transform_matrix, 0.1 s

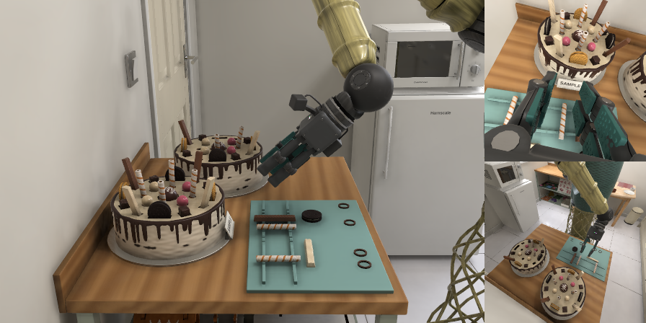R 698 -44 161, 67 -29 -68, -41 -91 -3, 35. Base. Camera 1002 799 512, -26 -90 -35, -96 28 -2
matrix: 0.612 -0.413 0.674 0.698 -0.301 -0.910 -0.285 -0.044 0.731 -0.028 -0.682 0.161; gripper: 0.035
base: 0.000 0.000 0.000

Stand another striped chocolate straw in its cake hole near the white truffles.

matrix: 0.605 -0.373 0.704 0.686 -0.262 -0.928 -0.266 0.011 0.752 -0.023 -0.659 0.141
